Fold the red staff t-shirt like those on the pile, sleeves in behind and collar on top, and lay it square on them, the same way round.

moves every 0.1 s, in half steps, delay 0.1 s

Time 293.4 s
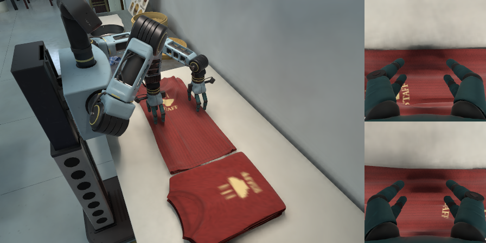C543 R470692470500600500460500592080t518452631i519548631m481548631r481452631e478575425 L520691492499600500540500408080t518548631i519452631m481452631r481548631e457624533

R500544500e503548499 L498546499e501548498
R500542500e503544499 L498542499e500544500
R498526499e503530499 L498526499e500530500
hold
hold
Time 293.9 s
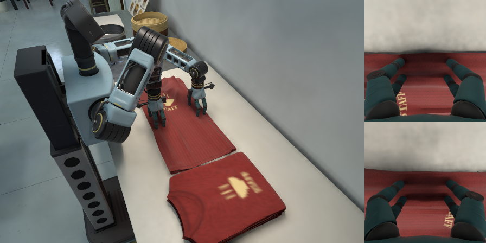C543 R470700470500600500460500592080t518452631i519548631m481548631r481452631e478583425 L520700492499600499540500408080t518548631i519452631m481452631r481548631e457632533

hold
hold
hold
hold
L499498497
R500498500e504506493 Le500506500
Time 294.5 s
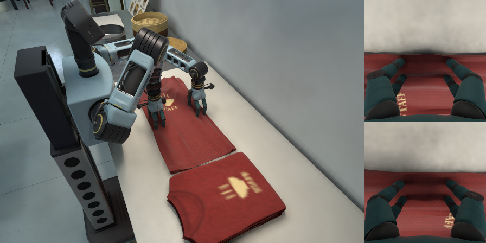C543 R470700470500600500460500592080t518452631i519548631m481548631r481452631e478584425 L520700492499600500540500408080t518548631i519452631m481452631r481548631e457632533

Re505512485 Le500512500
Re505516479 Le499516502
R499500497e505518480 Le499516502
Re503514486 L498500499
L498500499
